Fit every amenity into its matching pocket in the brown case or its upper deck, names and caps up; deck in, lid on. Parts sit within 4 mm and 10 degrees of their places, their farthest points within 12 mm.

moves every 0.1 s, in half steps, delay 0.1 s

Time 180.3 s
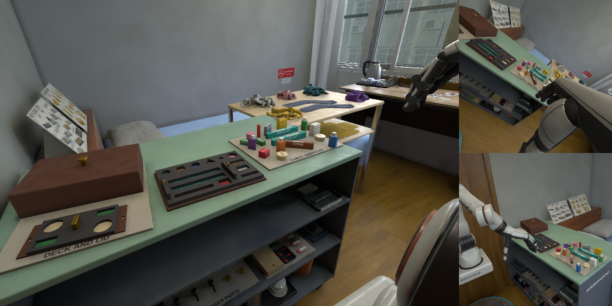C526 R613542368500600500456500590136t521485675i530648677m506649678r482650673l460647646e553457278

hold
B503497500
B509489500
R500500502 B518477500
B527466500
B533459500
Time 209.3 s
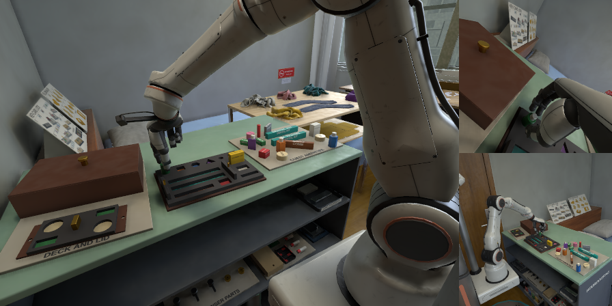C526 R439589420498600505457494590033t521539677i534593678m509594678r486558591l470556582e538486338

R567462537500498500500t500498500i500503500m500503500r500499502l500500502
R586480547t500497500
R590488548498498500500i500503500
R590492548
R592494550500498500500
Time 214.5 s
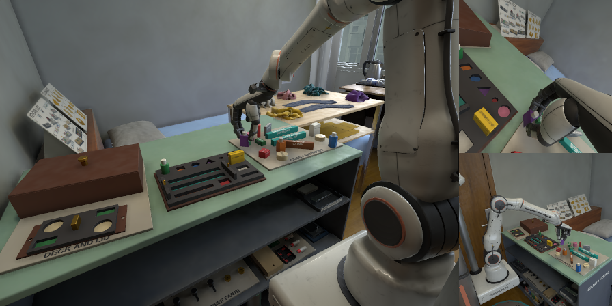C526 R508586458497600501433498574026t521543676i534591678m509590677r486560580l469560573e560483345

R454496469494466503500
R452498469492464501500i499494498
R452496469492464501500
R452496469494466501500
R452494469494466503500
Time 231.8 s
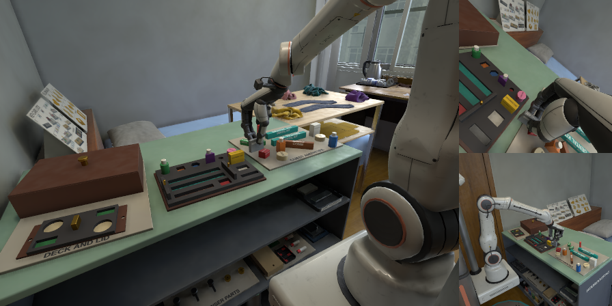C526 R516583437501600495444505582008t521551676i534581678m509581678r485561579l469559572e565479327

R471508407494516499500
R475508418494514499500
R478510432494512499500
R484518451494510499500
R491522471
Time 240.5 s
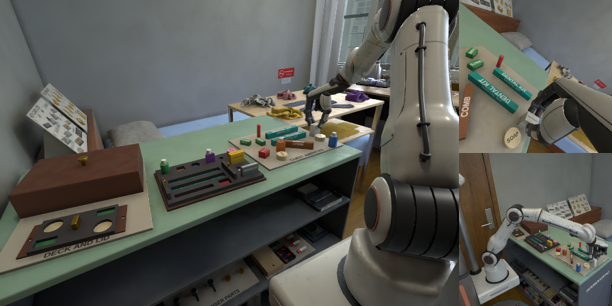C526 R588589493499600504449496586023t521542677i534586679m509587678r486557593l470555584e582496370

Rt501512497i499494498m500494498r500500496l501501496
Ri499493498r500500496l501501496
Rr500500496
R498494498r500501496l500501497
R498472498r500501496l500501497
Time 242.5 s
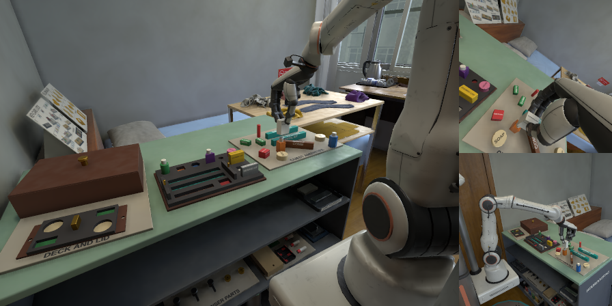C526 R542570455499600497456502590021t521544676i534585678m509586678r485561579l469559573e566479330

R422500436496502500500
R422500434494504501500
R422500436494504501500
R422502436494504501500
R425512438
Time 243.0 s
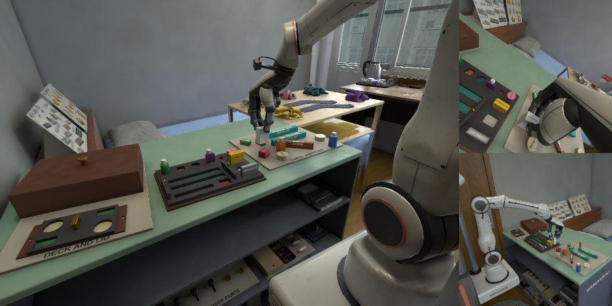C526 R521571438499600493459506591021t521544676i534585678m509586678r485561579l469559573e567479318

R431524443496502502500
R449540455496502502500
R467550472496502502500
R485550488
R495542494
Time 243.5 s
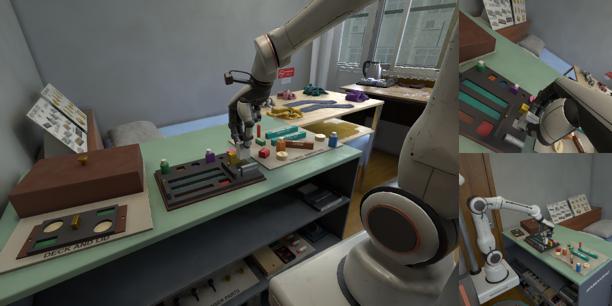C526 R504579424499600491461508592021t521544676i534585678m509586678r485561579l469559573e568479316

R502524498
hold
hold
hold
hold
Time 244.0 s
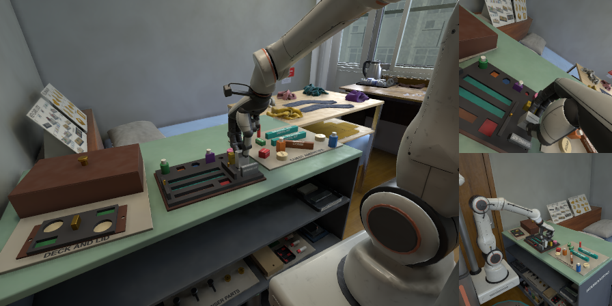C526 R504585424498599490461509592021t521544676i534585678m509586678r485561579l469559573e567479318

hold
R502500502
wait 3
R502504502
R502508504
R502508504498500500500
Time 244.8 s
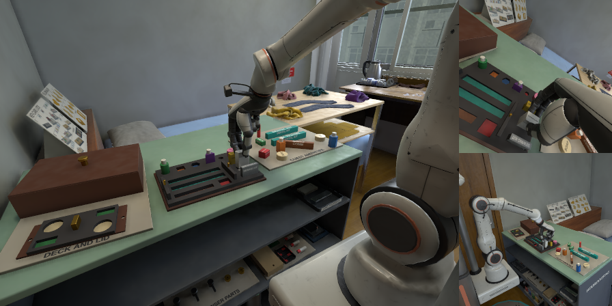C526 R504585424498599490461508592021t521544676i534585678m509586678r485561579l469559573e567479318

R502506502
R502502504
R505500506502500500500
R504502502506500499500
R501504494512500499500
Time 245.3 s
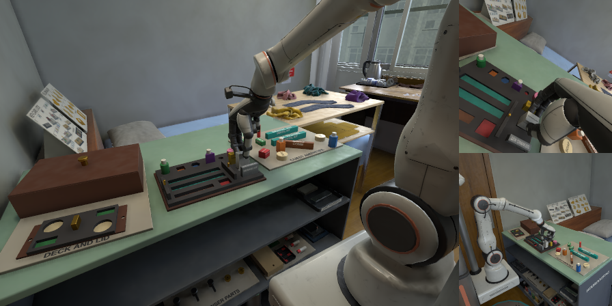C526 R504587425498599490461509592021t521544676i534585678m509586678r485561579l469559573e566479320

R499504488514500498500
R499504488514500498500
R501508490512500499500
R501510490510498499500
R499506494
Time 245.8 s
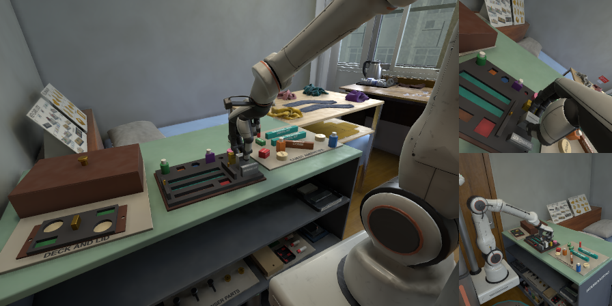C526 R504589424500600501461499592021t521544676i534585678m509587678r485561579l469559573e569479315

hold
hold
hold
Rt500506499i499497500m500497499
R502500500t499500500i500499500m500499500
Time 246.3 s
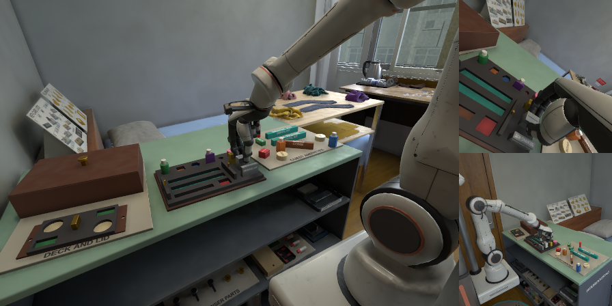C526 R504589423500600503460497592021t521544676i534585678m509587678r485561579l469559573e569479315

Rt500499500i500501500m500501500
R502500498t500499500i500502500m500502500
Rt500499500i500503500m500503500
R502500498t500498500i500503500m500503500
hold
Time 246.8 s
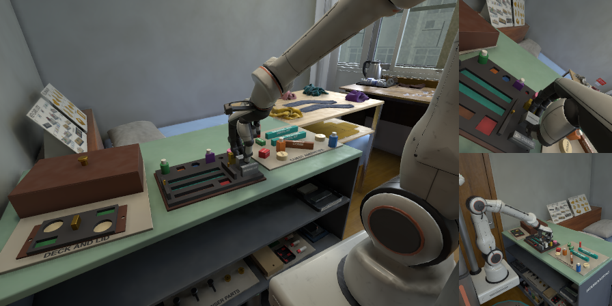C526 R504590423500600503460497592026t520541677i534588678m509589678r485561579l469559573e569479315

Rt501499500i500503500m500503500r500499502l500499502
Rt501501500
R502492502500502500500r500499502
R509468505500504500500m500501500r500500502l501499501
R522450514500508500500r500499503l501498503
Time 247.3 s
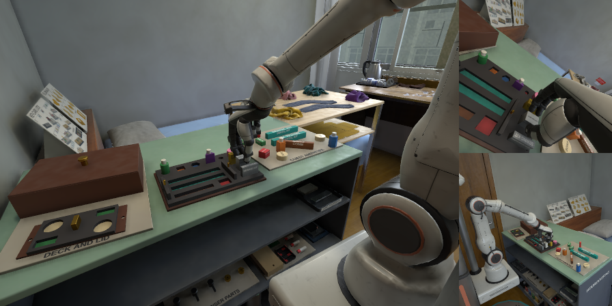C526 R504588423500600503461497592029t521541677i534591678m509592678r486560582l468558574e570479314

R550456533500516500500l501498504
R574476550500524500500t500501500i500498500m500499500r500498511l501498509
R587490559500530500500t500505499i499496499m500497499r500498508l501499507
R589498560502532500500t500501500i500498500m500499500r500499508l501499506
R590500562502532500500t500501500m500498500l501500502
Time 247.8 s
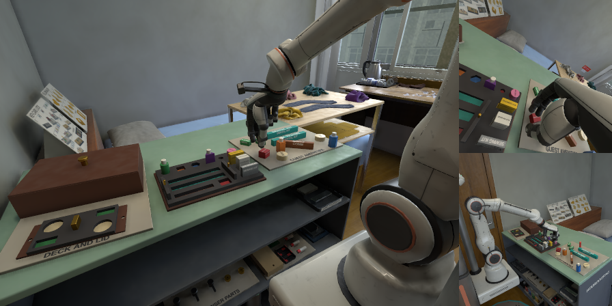C526 R521581434499600503480497598025t521543676i533589678m509591678r486557592l469555583e570479312

R592500562502532498500i500501500
R593500562502532498500
R591500560504532498500
R592500562504534498500
R587504559504532496500
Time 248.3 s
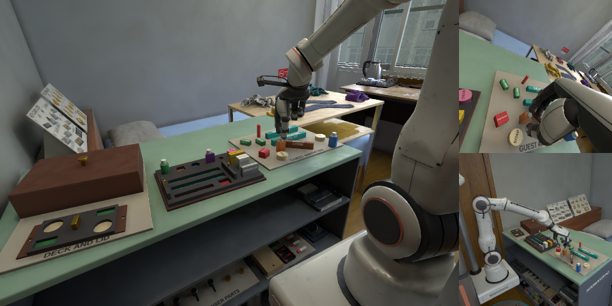C526 R545581451499600503510497599025t521543677i533589678m509590678r486557594l470555585e566479321

R580514553504528496500
R567528545502524496500
R543542527502516498500
R519544512
R506526501
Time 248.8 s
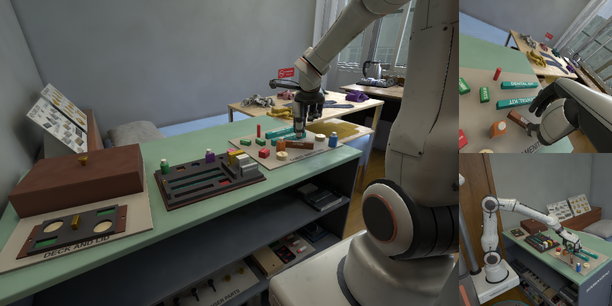C526 R562588463500600504530496595025t521543677i533589678m509590678r486557594l470555585e565480334

hold
hold
R500500498
R500504498
R500516498502502500500
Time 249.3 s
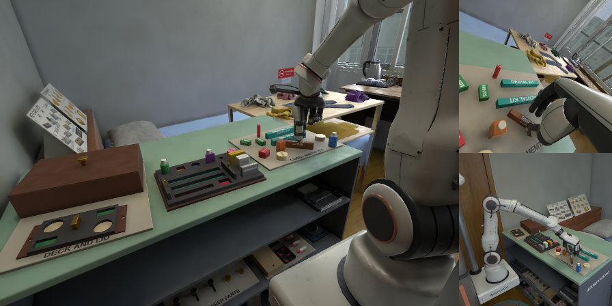C526 R562590463501600505530495595025t521543677i533589678m509590678r486557594l470555585e565480335

R500528496t500504500i500497500m500496500
R498530496t500505500i500495500m500495500
R500522498t500505500m500495500
R500512500t500505500i500495500m500495500
Rt500504500i500495500m500495500
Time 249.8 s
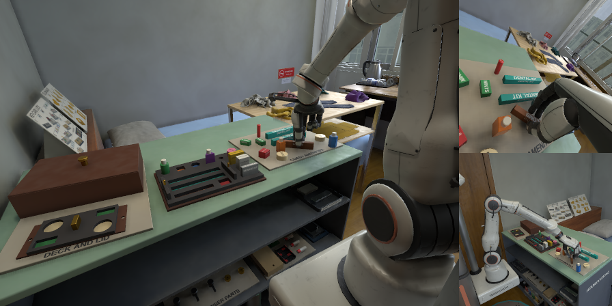C526 R562596463501600505531495595015t521548677i533585678m509585678r486557594l470555585e565481338

R500502498t500499500i500495500m500494500
Rt500503499i500499499m500498499r500500499
Rt501508498i499498499m499498498r500500497l500501498
Rt501514496i499498498m499497497r500500496l501500496
Ri499496499r500500496l501501496
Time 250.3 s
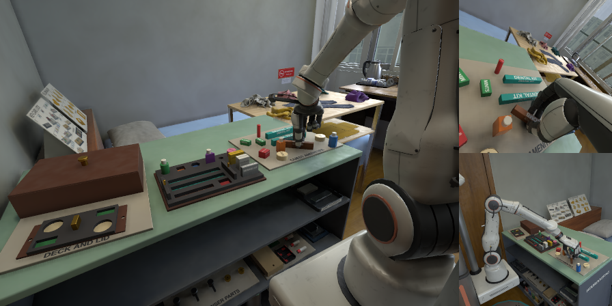C526 R562596463501600505531494595012t521548677i534582678m509582678r486557593l470556584e565481338

Ri499495499m500494498r500500496l501501496
Ri499494498r500500496l501501496
Rr500501496
R502492500r500501496l500501497
R502468500r500501496l500501497
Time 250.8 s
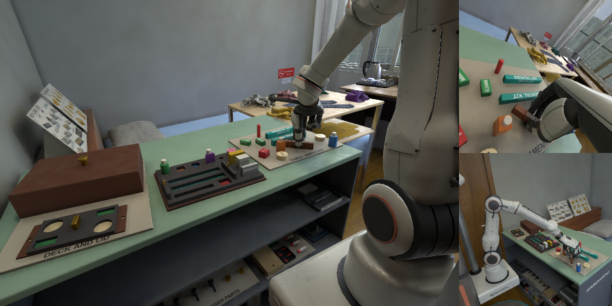C526 R562596463501600505531494595011t521550676i533582678m509582678r486558586l470557578e565481338

R498440496
R487420489500498500500r500501496l500501497
R471418479498494500500
R449436461496488500500
R430458450496482500500r499502498l500501498
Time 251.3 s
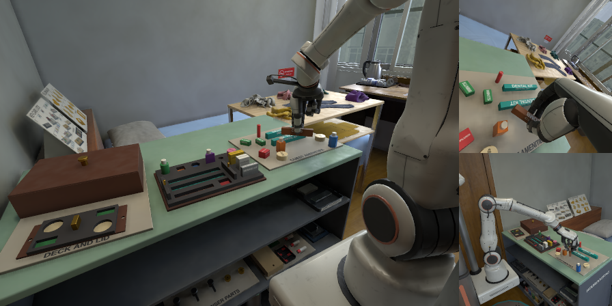C526 R558580459501600505528495596011t521550676i533582678m509582678r486559581l469559573e565479330

R419480441496480502500
R419494439494480503500
R419502439494480503500
R419506439494480503500
R419506439494480503500
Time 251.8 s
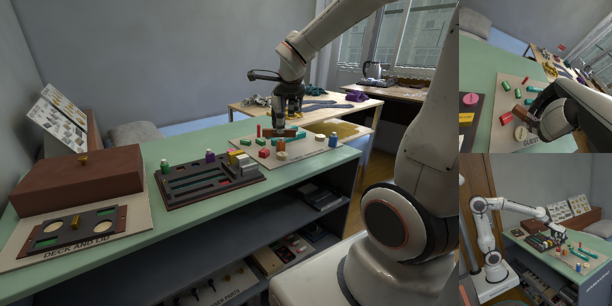C526 R536576443500600502511498599011t521550676i533582678m509582678r486560579l469560572e567479317

R417506439494480503500
R416506437494480503500
R416506437494480503500
R416506437494480503500
R417506439494480503500
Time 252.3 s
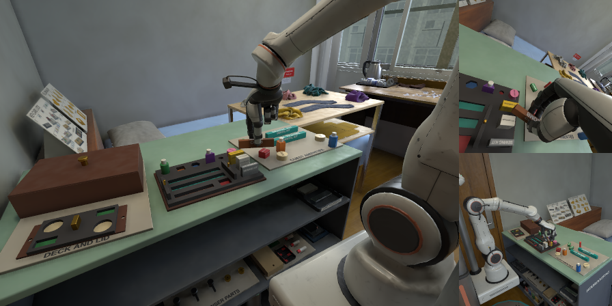C526 R514578427500600499492501600011t521550676i533582678m509582678r486560579l469560572e571479311

R417506439494480503500
R417506439494480503500
R417506439494480503500
R419506439494480503500
R419506439494480503500
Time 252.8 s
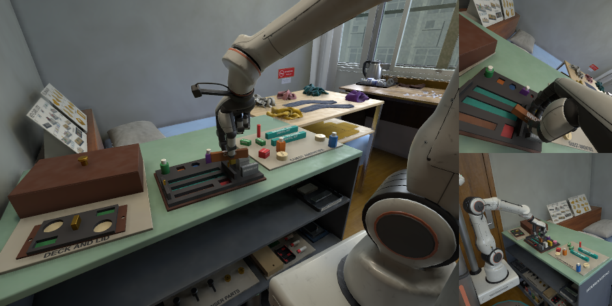C526 R491579410501600496475504597011t521550676i533582678m509582678r486560579l469560572e573479313

R417508439494480503500
R419512441494480503500
R426522446494482501500
R443534458496486502500
R458542470496490502500
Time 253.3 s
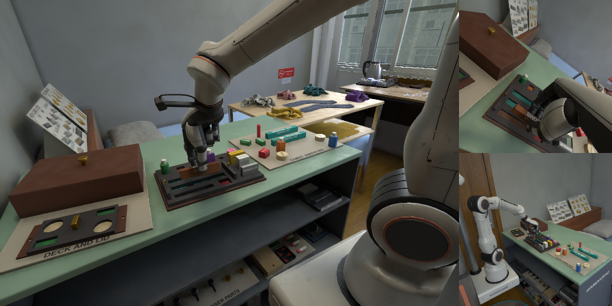C526 R470583395502600492459508591011t521550676i533582678m509582678r486560579l469560572e568479318

R480544482
R493538495498498502500
R502522498
R502506500
hold
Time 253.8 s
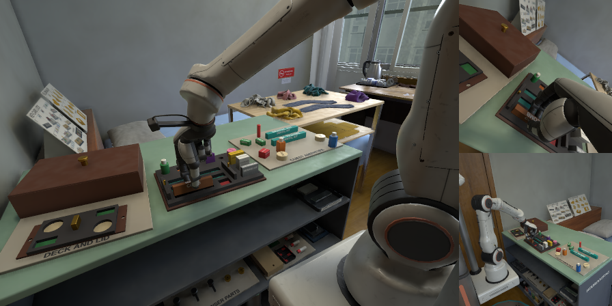C526 R466592391502600491455509589011t521550676i533582678m509582678r486560579l469560572e563479322

hold
R500502504498500500500
R501506506498500498500
R501506506
R502504502
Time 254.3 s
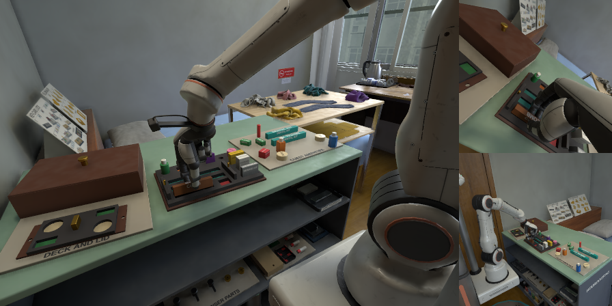C526 R466593392503599490455510589011t521550676i533582678m509582678r486560579l469560572e562479322

R504502504500500500500
R505502506
R504502502506500501500
R504504496512500503500
R505506491515500504500
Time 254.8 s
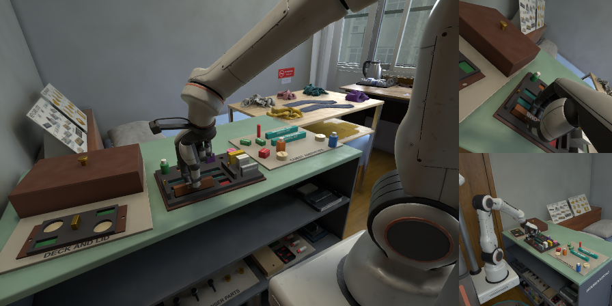C526 R466594393502600493455507589011t521550676i533582678m509582678r486560579l469560572e561479323

R503508492515500504500t500511497i500496499r500501500
R503508494513500505500
R501506494510500503500
hold
hold
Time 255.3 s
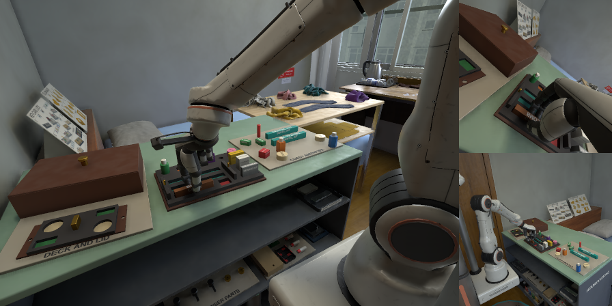C526 R467596392499600504455496589011t521550676i534582678m509582678r486561579l469560572e564479321

hold
R502500500t500506499i499498500m500497499
Rt499500500i500499500m500499500
Rt500499500i500501500m500501500
Rt500498500i500502500m500502500
Rt500498500i500503500m500502500
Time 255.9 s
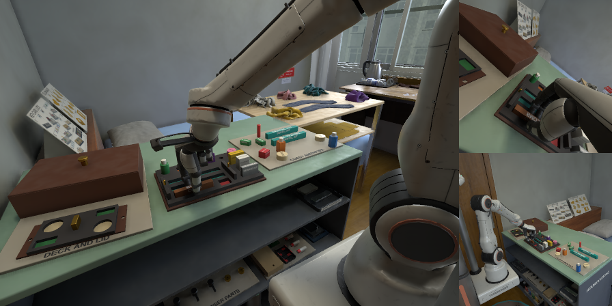C526 R467596392499600504455496589013t521548677i534583678m509583679r486561579l469560572e564479321

Rt500497500i500503500m500503500
Rt500494500i500504500m500505500r500498505l501498505
Rt500494500m500504499
Rt500494500r500497510l501497508
Rl500499505
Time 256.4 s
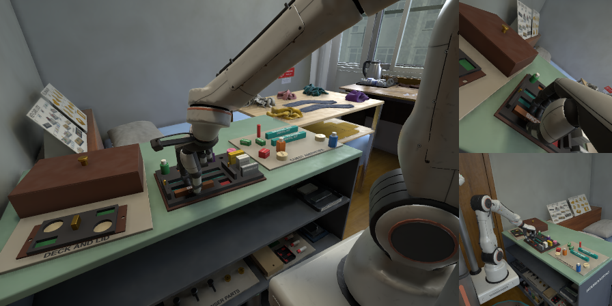C526 R467596392499600504455496589022t521545676i534588678m509588678r486559583l469558576e564479321

R504494502r500500505l500500504
R504468504r500500503l501500502
R511444509500498500500t500502500r500500503l501500502
R534438530500492500500t500503500l501500502
R556448552500488500500t500498500i500505500m500505500r500499502l500500502
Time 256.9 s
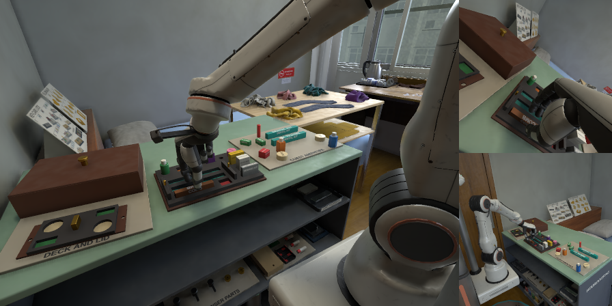C526 R468590392499600504455496589026t521541676i534589678m509589678r486558592l470556582e568479319

R565466561500486502500t500494500i500508500m500508500l500499502
R567484563500486500500
R565494559500488500500l501499501
R560496554500488500500
R558498552502488500500
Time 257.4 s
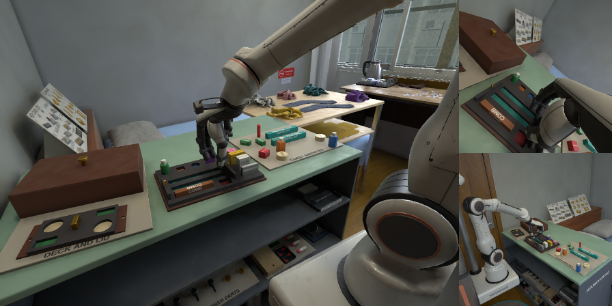C526 R484582408498600504444496583038t521537676i534597678m509597678r486557594l469555584e573479312

R556498552502488500500
R558498554500488500500
R560498554500488500500
R565498559502486498500
R567498563502486498500
